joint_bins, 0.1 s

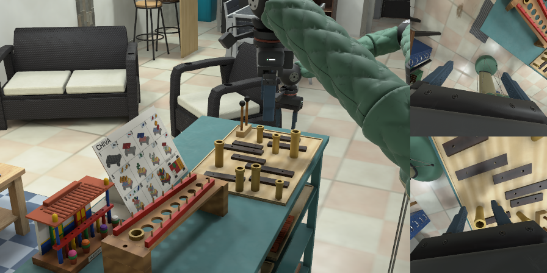R joints 80 104 -96 120 87 -72 -50, 458 -659 187, 3 6 -100, 91 -41 0, 55. L joints 118 62 -85 117 -64 110 -120, 590 316 637, 0 0 -100, 0 -100 0, 110. Torso joints 793. Base. Camera 644 1303 1003, 6 -91 -41, -100 -7 0

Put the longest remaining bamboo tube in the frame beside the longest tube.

125 133 129 125 127 127 123 127 128 128 128 128 128 128 128 255 128 128 128 128
